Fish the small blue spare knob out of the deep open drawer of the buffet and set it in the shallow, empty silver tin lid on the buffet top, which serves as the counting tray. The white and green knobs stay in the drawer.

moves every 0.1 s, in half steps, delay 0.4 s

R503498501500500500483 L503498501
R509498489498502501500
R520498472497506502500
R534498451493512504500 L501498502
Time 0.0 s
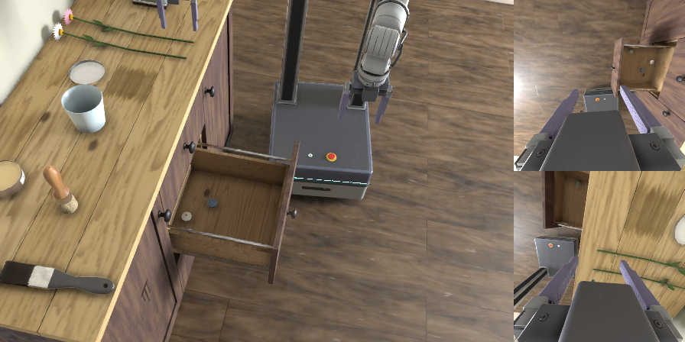C555 R453735540500600500400500508080e472672557 L574735455500600500400500508080e583672479

R548496432493518507500
R557496419491522508500
R561496414491524508500
R559496415490522507500
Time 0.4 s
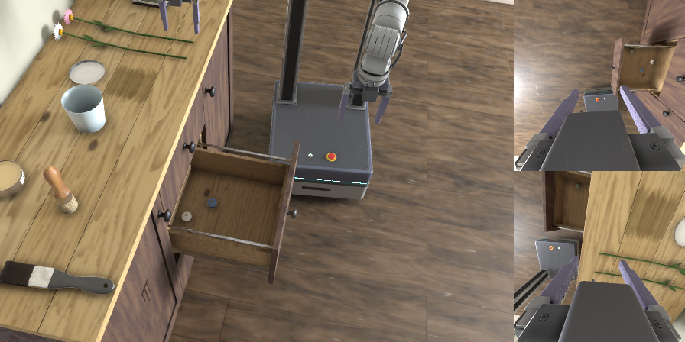C555 R456735536499600499401499511073e473672556 L574735455500600500400500508080e583672479

R556494417490522507500
R556494417490522507500
R557494419488522508500
R550494431490520507500
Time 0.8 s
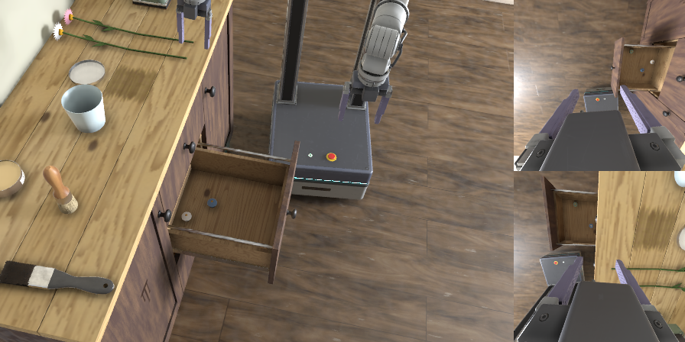C555 R467735520493600494404495526063e485672546 L574735455500600500400500508080e583672479

R538494446492516506500
R524496467
hold
hold
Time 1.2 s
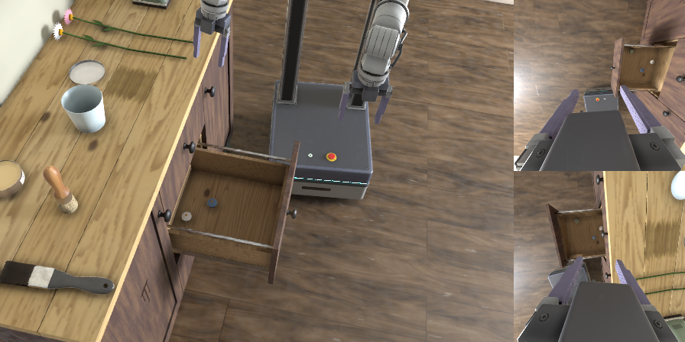C555 R478734503486598489409492540063e497672534 L574735455500600500400500508080e583672479

hold
hold
R501502502 L501502502
R500508500e500512500 L501510502e500512500
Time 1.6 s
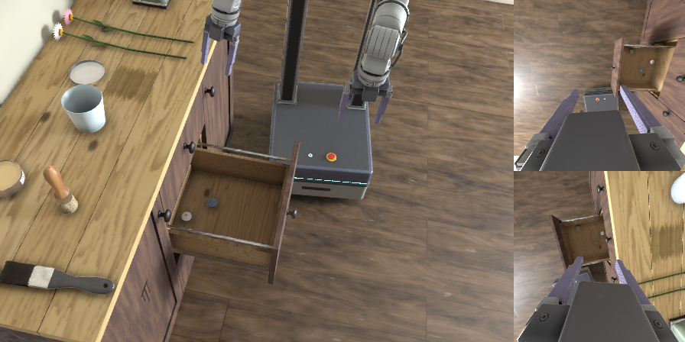C555 R482734497484598487411491546063e502672528 L574735455500600500400500508080e583672479

R500518500e500520500 L500518500e500520500
R501526502e502528499 L500526500e500528500
R501532502e501536502 L501534502e500536500
R501540502e500542500 L501540502e501542502
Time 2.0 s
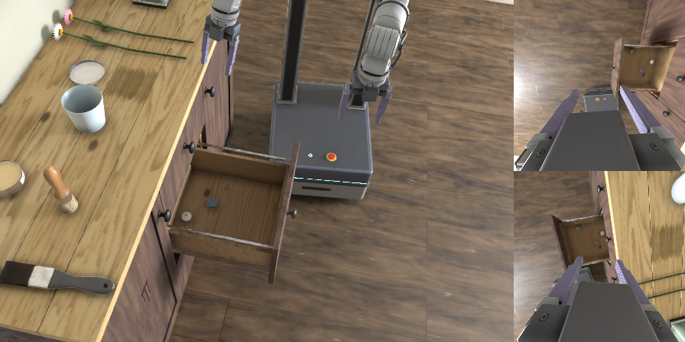C555 R482734497484598487411492545063e502672529 L574736455500600500400500508080e583672479

R501548502e499546498 L503548501e500546500
R503554501e498548497 L503554501e500548500
R503558501e498548497 L501558502e500548500
R501556502e498548497 L501558502e500548500
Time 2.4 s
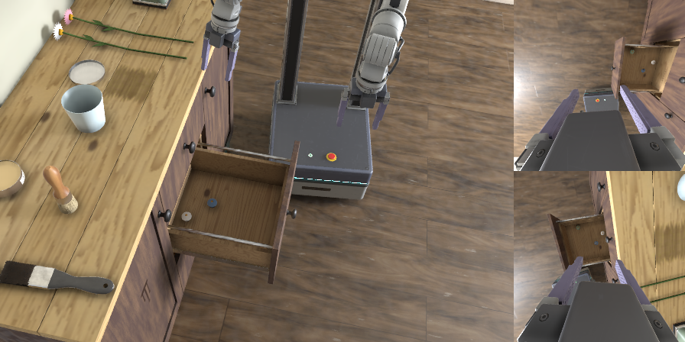C555 R481739497484598487411492545063e502678528 L574740455500600500400500508080e583678479

R501558502e499548498 L501558502e500548500
R501558502e499548498 L501560502e500548500
R501558502e499548498 L501558502e500548500
R501556502e500548500 L501558502e500548500
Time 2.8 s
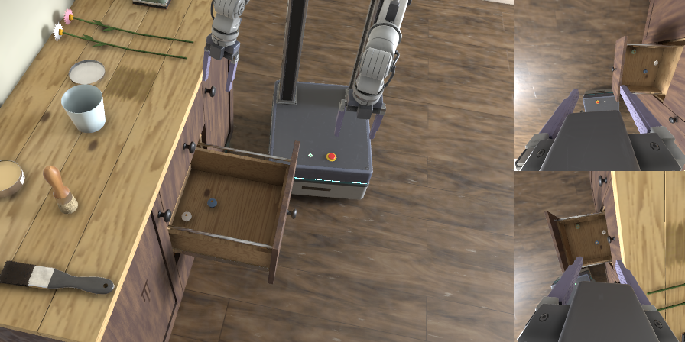C555 R482750497485598487411492545063e502687528 L574751455500600500400500508080e583687479

R501556502e500548500 L501558502e500548500
R501556502e500548500 L500558500e500548500
R500556500e499548498 L502558499e500548500
R500558500e499548498 L503558501e500548500
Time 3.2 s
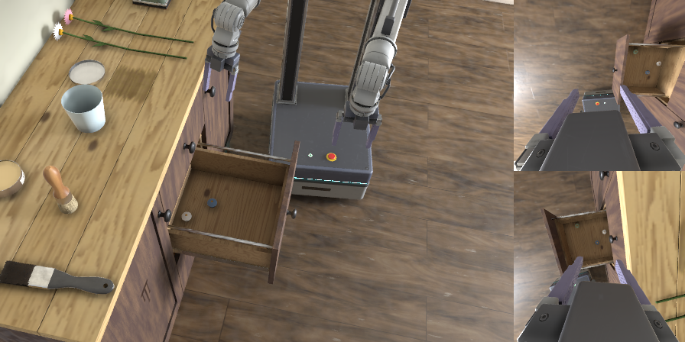C555 R482760497485598488411492545063e502697528 L574761455500600500400500508080e583697479

R501558502e499548498 L501560502e501548502
R501558502e500548500 L501560502e500548500
R501558502e502548499 L501560502e500548500
R503558501e501548497 L501560502e500548500
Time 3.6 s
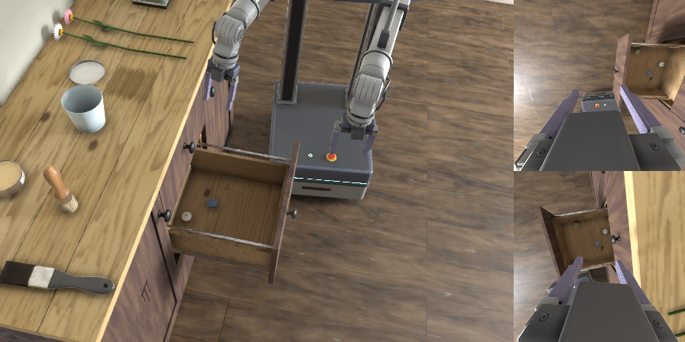C555 R481769497485598487411492545063e502707528 L574770455500600500400500508080e583707479

R503558501e502548499 L501560502e500548500
R501558502e500548500 L501560502e500548500
R501558502e500548500 L501558502e500548500
R501556502e500548500 L500558500e500548500
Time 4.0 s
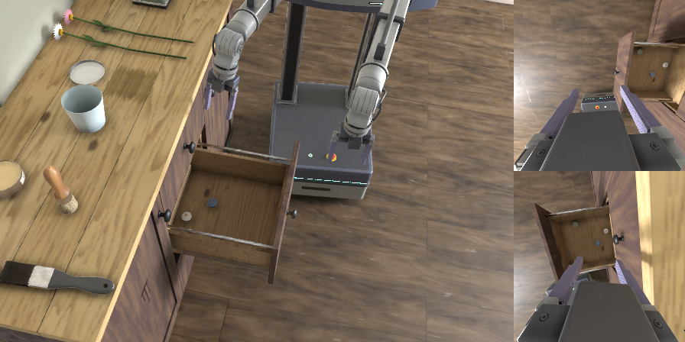C555 R481780497485598488411492545063e502717528 L574781455500600500400500508080e583717479

R500558500e499548498 L500560500e500548500
R500556500e500548500 L501558502e500548500
R501556502e500548500 L501558502e500548500
R501558502e500548500 L503560501e500548500
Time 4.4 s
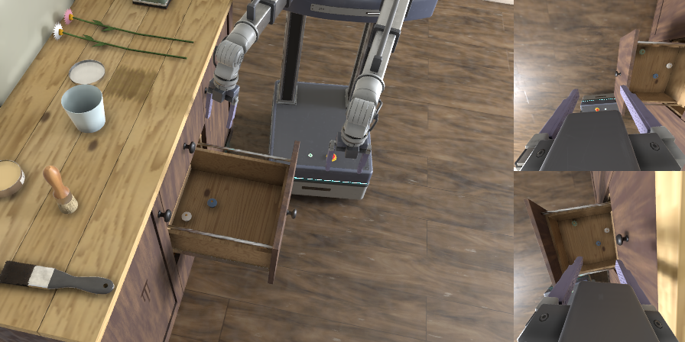C555 R482790497485598488411492545063e502727528 L574791455500600500400500508080e583727479

R501558502e499548498 L502560499e500548500
R500558500e499548498 L501558502e500548500
R501556502e502548499 L501558502e500548500
R501554502e502548499 L501556502e500548500
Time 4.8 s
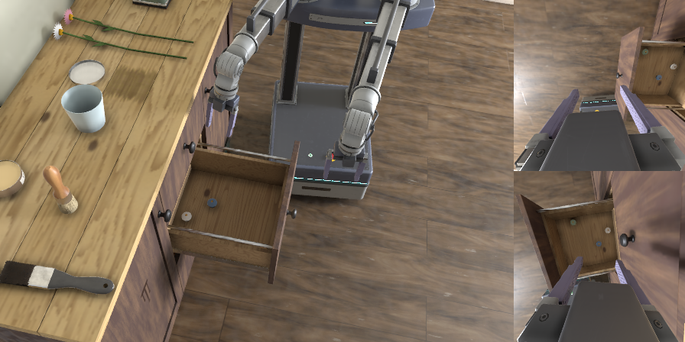C555 R481800498485598487411492545063e502737528 L574801455500600500400500508080e583737479

R503550501e503548501 L500552500e500548500
R502544499e504548502 L500546500e500548500
R500534500e503538501 L501534502e500538500
R501522502e501524502 L501522502e501524502
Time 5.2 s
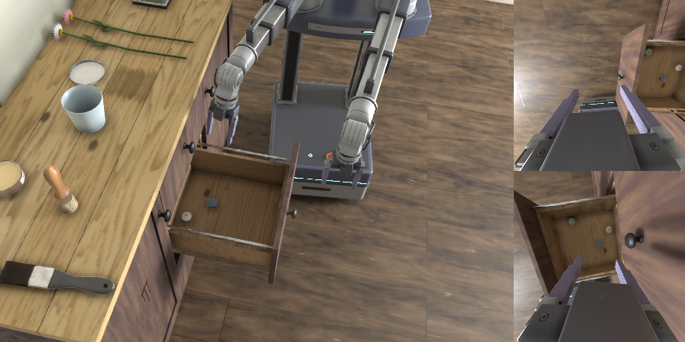C555 R481810498485598488411492545063e502747528 L574811455500600500400500508080e583747479

R501510502e501512502 L501510502e500512500
hold
hold
hold
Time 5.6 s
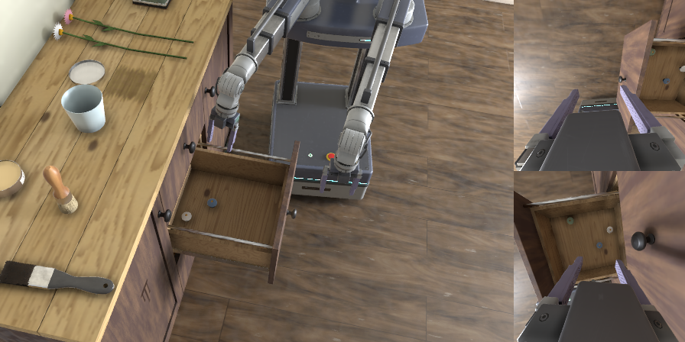C555 R481819497484598487411492545063e502757528 L574820455500600500400500508080e583757479

hold
R501502502 L501502502
R501508502e500512500 L503508501e500512500
R501518502e500520500 L502518499e500520500
R500526500e502528499 L500526500e500528500
R500534500e502536499 L500534500e500536500
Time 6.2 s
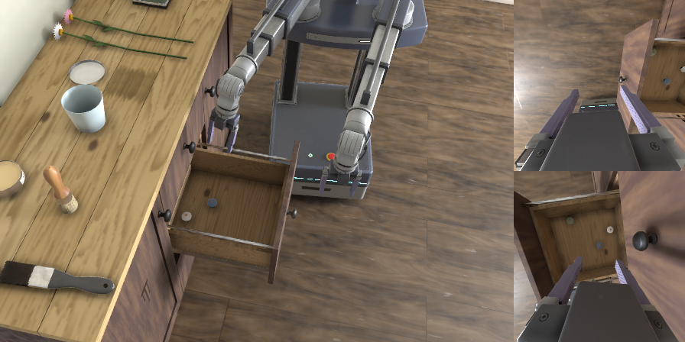C555 R481820497484598487411492545063e502758528 L574821455500600500400500508080e583758479

R500540500e500542500 L501540502e500542500
R501548502e500546500 L501548502e500546500
R501554502e499548498 L501554502e500548500
R501558502e498548497 L500558500e500548500
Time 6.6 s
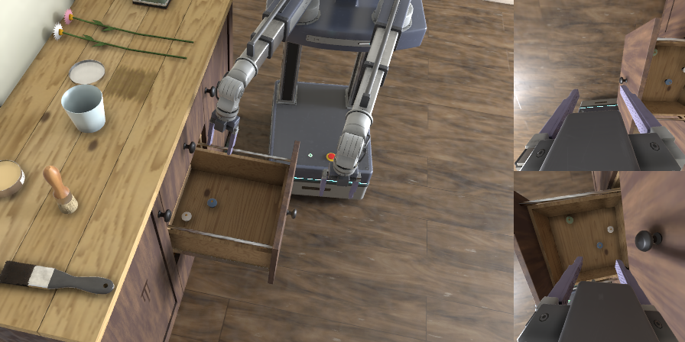C555 R482823497484598487411492545063e502762528 L574825455500600500400500508080e583762479

R500558500e498548497 L500558500e500548500
R500558500e499548498 L501558502e500548500
R501558502e499548498 L501560502e501548502
R501556502e502548499 L501558502e500548500
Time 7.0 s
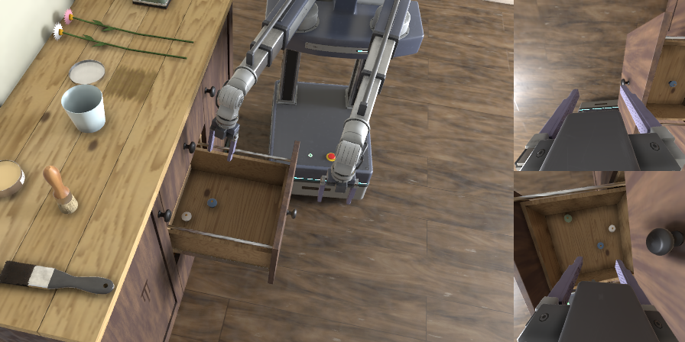C555 R481832497484598487411492545063e502771528 L574834455500600500400500508080e583771479

R501556502e502548499 L500558500e500548500
R502556499e502548499 L500558500e500548500
R502556499e502548499 L500558500e500548500
R501556502e500548500 L501558502e500548500
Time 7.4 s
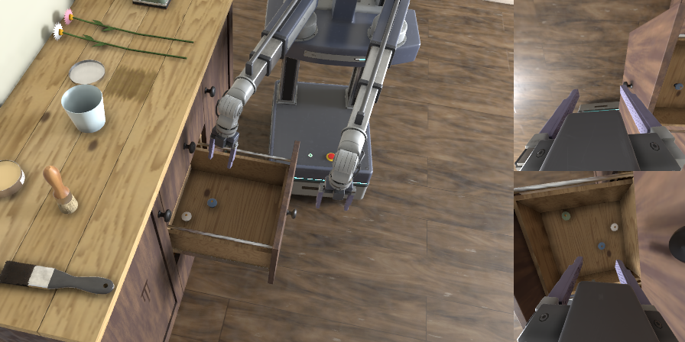C555 R481843497485598488411492545063e502781528 L574844455500600500400500508080e583781479

R501556502e500548500 L501558502e501548502
R501558502e500548500 L501558502e500548500
R500558500e499548498 L502560499e500548500
R500558500e499548498 L502560499e500548500
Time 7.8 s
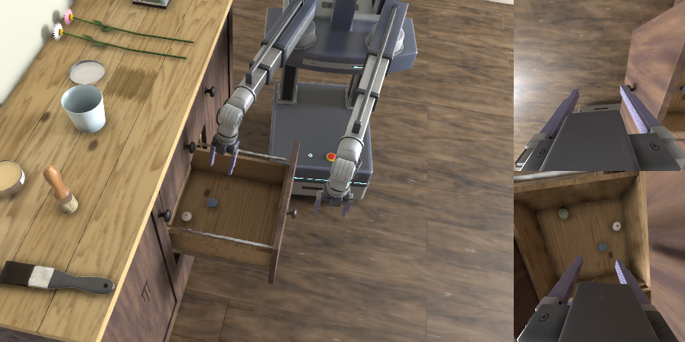C555 R482853497485598487411492545063e502791528 L574854455500600500400500508080e583791479

R500558500e499548498 L501560502e500548500
R501558502e500548500 L501560502e501548502
R501558502e500548500 L501560502e500548500
R501558502e500548500 L500560500e500548500
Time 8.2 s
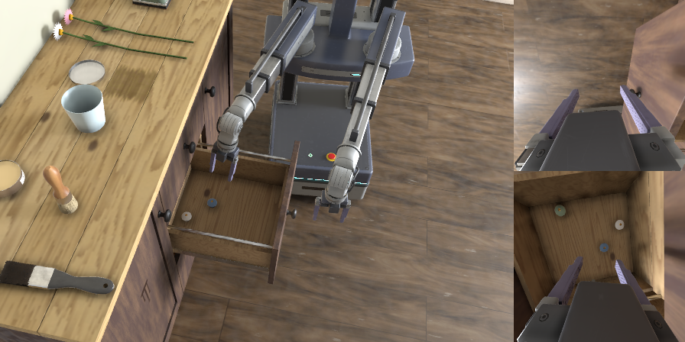C555 R482863497485598488411492545063e502801528 L574864455500600500400500508080e583801479

R500556500e500548500 L500558500e500548500
R500558500e499548498 L500560500e500548500
R500556500e500548500 L500558500e500548500
R501556502e500548500 L501558502e500548500
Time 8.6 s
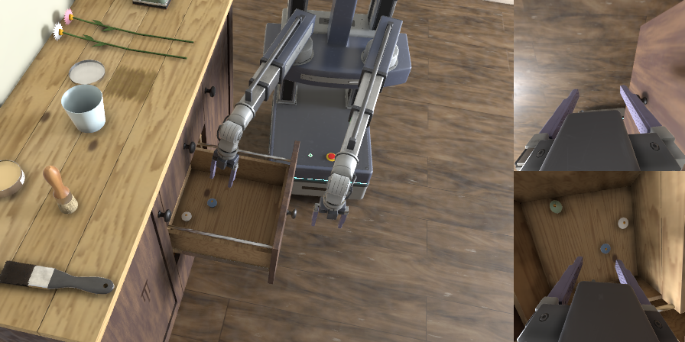C555 R482873497485598488411492545063e502811528 L574874455500600500400500508080e583811479

R501558502e500548500 L501560502e500548500
R501558502e499548498 L501560502e500548500
R500558500e501548497 L500558500e500548500
R500556500e502548499 L500558500e500548500
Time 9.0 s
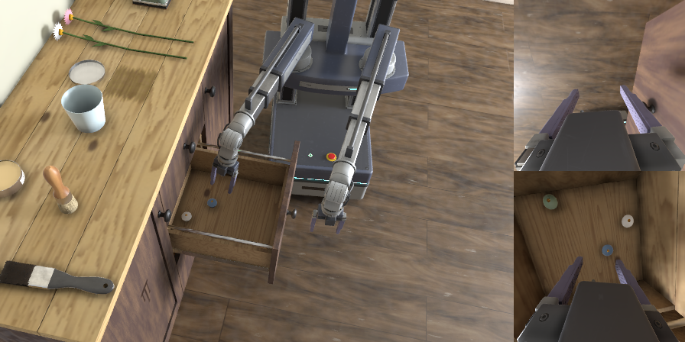C555 R481883497485598488411492545063e502821528 L574884455500600500400500508080e583821479

R500556500e502548499 L500556500e500548500
R501550502e503548501 L500552500e500548500
R501544502e505548504 L500544500e500548500
R502534499e504536502 L501534502e500536500
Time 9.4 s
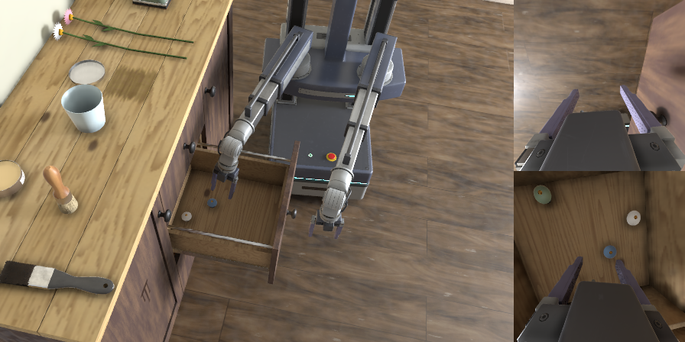C555 R482893498485598488411492545063e502831528 L574894455500600500400500508080e583831479

R502522499e502524499 L501522502e501524502
R500510500e500512500 L501510502e500512500
hold
hold
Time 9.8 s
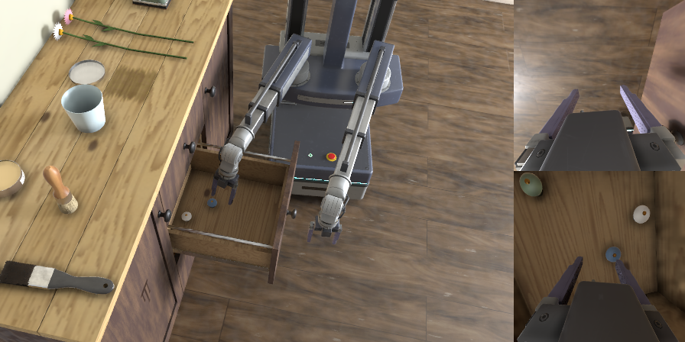C555 R482902498484598487411492545063e502841528 L574904455500600500400500508080e583841479

R498496501500502500500
R482498505
R463498510
R453498512
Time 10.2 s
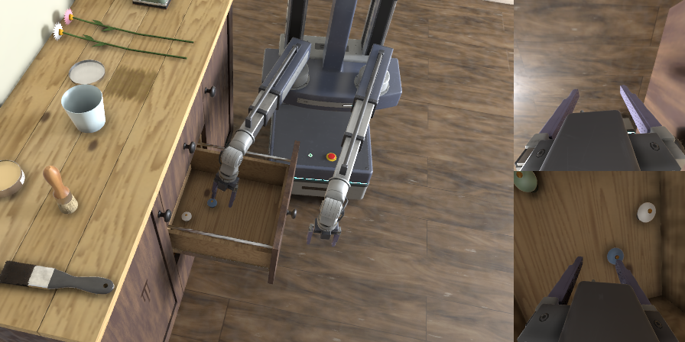C555 R482906497484598487411492545063e502844528 L574907455500600500400500508080e583844479

R455498511
R471498507
R488496503
hold
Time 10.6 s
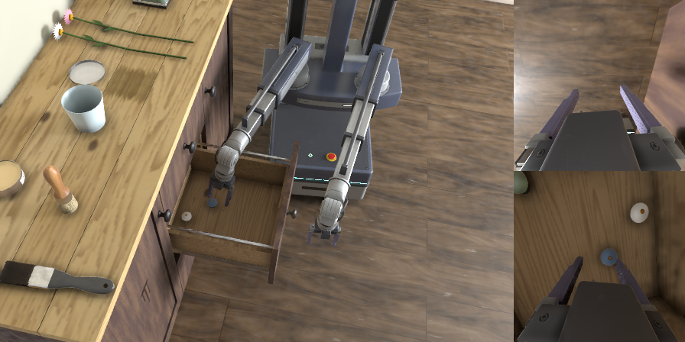C555 R477906499484598487412492546063e499844529 L574907455500600500400500508080e583844479

hold
hold
R503502501 L500502500
R503516501e503518501 L502516499e500518500
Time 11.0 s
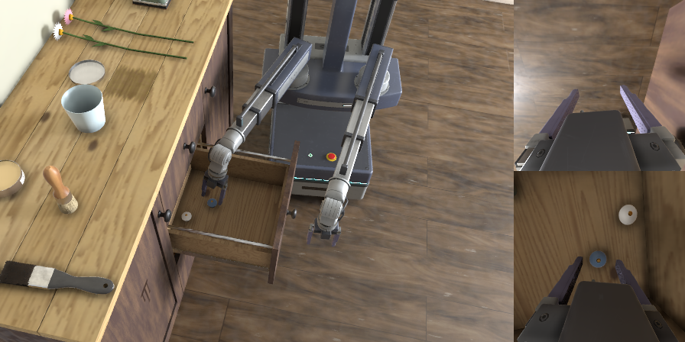C555 R472906500484598487412492546063e494844530 L574907455500600500400500508080e583844479

R500532500e503534501 L502532499e500534500
R500542500e501544502 L500542500e500544500
R500538500e501542502 L500538500e500542500
R501524502e501526502 L500524500e500526500
hold
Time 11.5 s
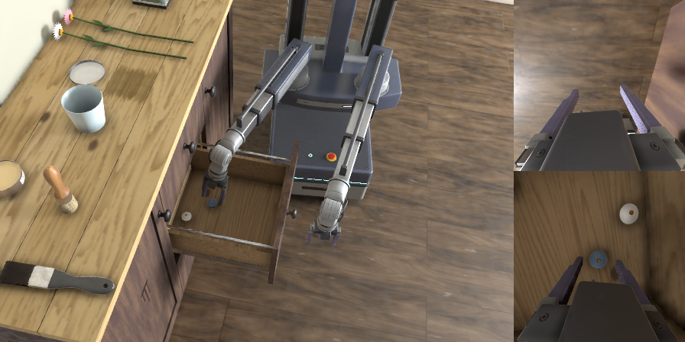C555 R472908500484598487412492546063e494846530 L574909455500600500400500508080e583846479

L501498502
hold
hold
hold
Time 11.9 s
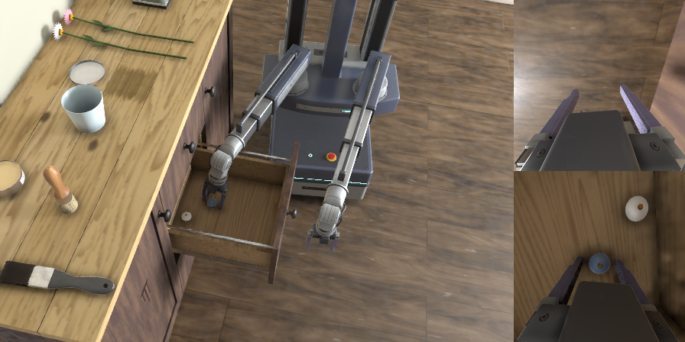C555 R472915500484598487412492546063e494853530 L574916455500600500400500508080e583853479

R500498500498500501460
R500498500498500501460
R500498500500500500460
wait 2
R501498502500500500466
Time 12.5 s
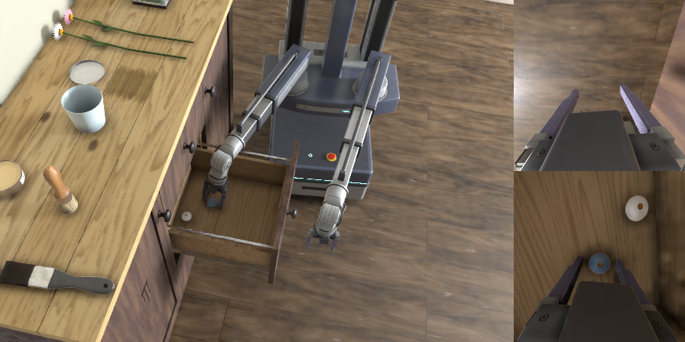C555 R472915500484598487412492546063e494853530 L574916455500600500400500508080e583853479

hold
hold
hold
hold
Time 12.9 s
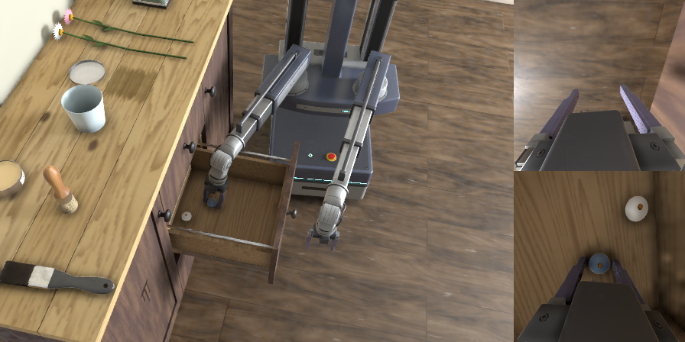C555 R472915500484598487412492546047e494853530 L574916455500600500400500508080e583853479

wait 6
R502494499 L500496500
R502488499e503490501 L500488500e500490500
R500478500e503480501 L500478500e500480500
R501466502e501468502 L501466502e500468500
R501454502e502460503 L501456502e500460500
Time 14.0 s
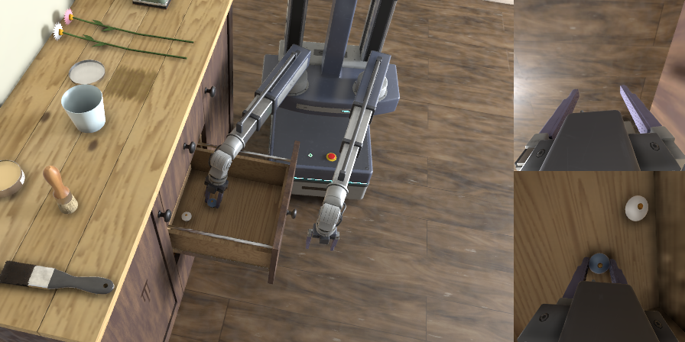C555 R472915500484598487412492546037e494853530 L574916455500600500400500508080e583853479

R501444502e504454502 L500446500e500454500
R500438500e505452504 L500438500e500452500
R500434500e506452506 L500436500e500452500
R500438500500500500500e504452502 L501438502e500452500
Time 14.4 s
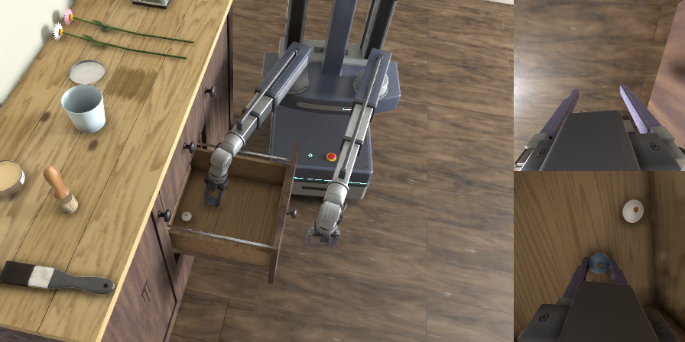C555 R472911500484598487412492546038e494850530 L574913455500600500400500508080e583850479

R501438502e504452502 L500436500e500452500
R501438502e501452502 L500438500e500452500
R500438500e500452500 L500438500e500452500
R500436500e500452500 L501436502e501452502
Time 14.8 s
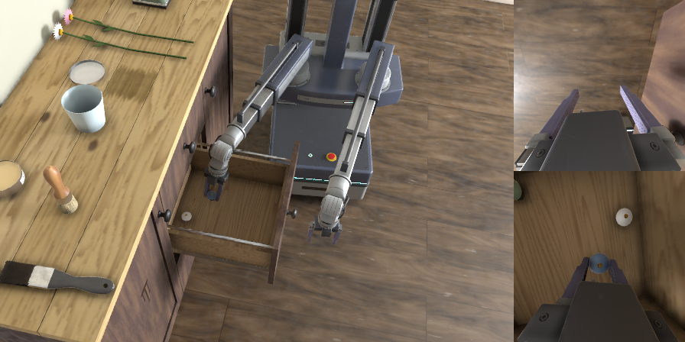C555 R472900500483598486412491546039e495840530 L574901455500600500400500508080e583840479

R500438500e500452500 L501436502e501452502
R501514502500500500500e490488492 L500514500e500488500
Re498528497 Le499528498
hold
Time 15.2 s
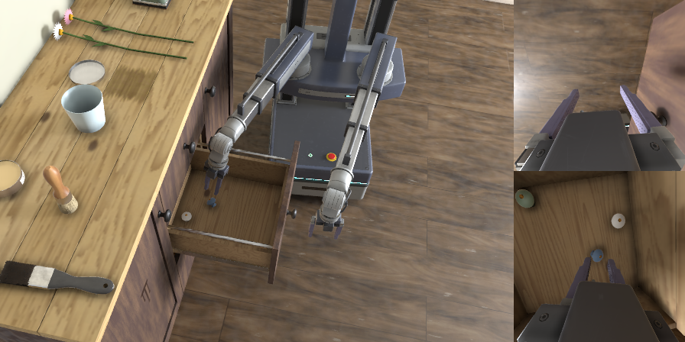C555 R472891500483597486412491546032e495830531 L574893455500600500400500508080e583830479

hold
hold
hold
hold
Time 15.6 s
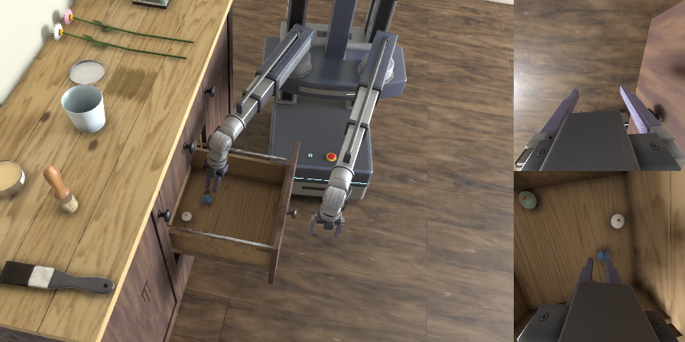C555 R472889500484598487412492546022e494827530 L574890455500600500400500508080e582827479

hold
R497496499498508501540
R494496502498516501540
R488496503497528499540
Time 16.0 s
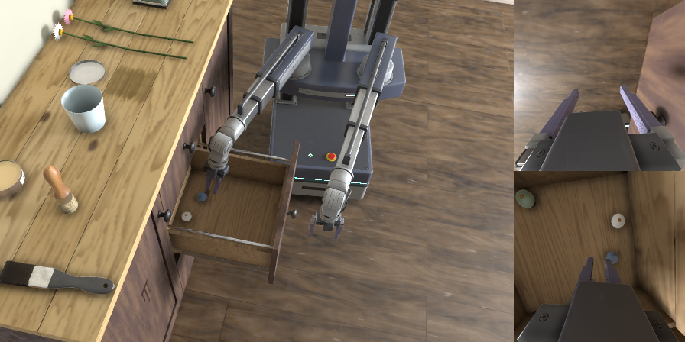C555 R472891500483597486412491546022e495829531 L574892455500600500400500508080e582829479

R486496504496536501540
R484496506496540501534
R484496506496540501500
R484496508496540501500
R485496510496540501500
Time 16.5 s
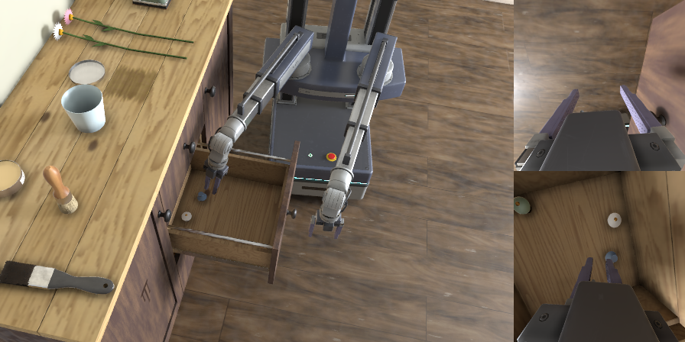C555 R471891500481597487417491555029e495829531 L574892455500600500400500508080e582829479

R487496509496540501500
R488496508496540501500
R489496509497540502500
R491496511496540501500
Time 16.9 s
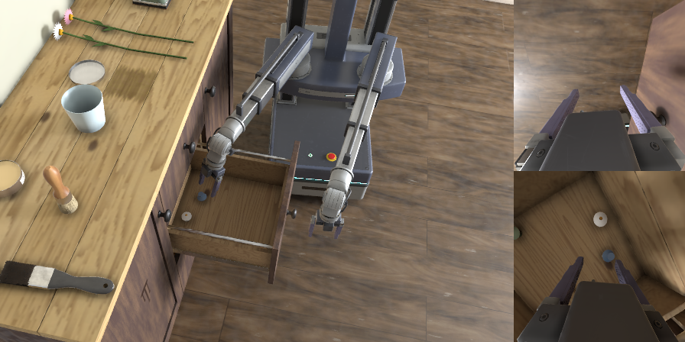C555 R467890501477597489436493576063e494829530 L574892455500600500400500508080e582829479

R491496511496540501500
R491496511496540501500
R493496512496540501500
R494496513496538501500
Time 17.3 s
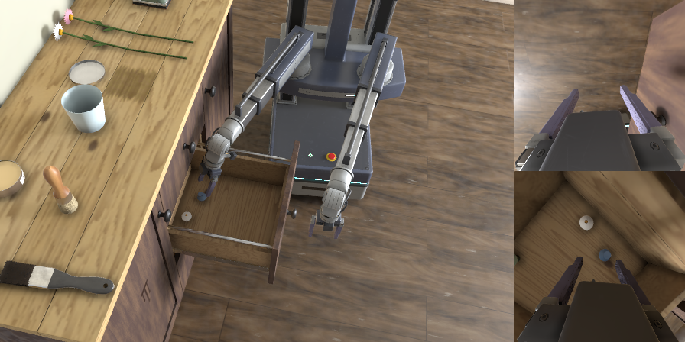C555 R465890503474596494459495591063e493829529 L574892455500600500400500508080e582829479

R495496511497532502500
R497496507498524501500
hold
R501498502500504500500
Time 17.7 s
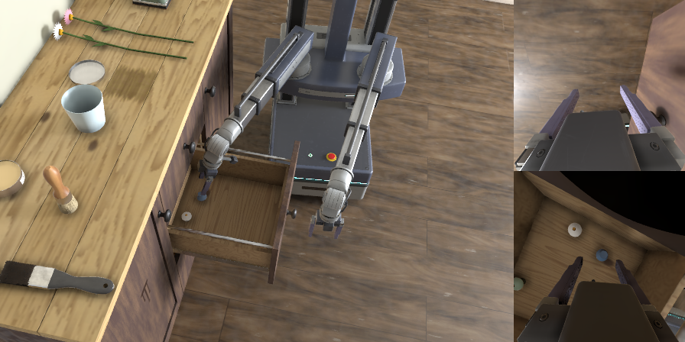C555 R463890505473596498487498599063e492829528 L574892455500600500400500508080e582829479

hold
hold
R493496504498500501500
R488496508499500503500
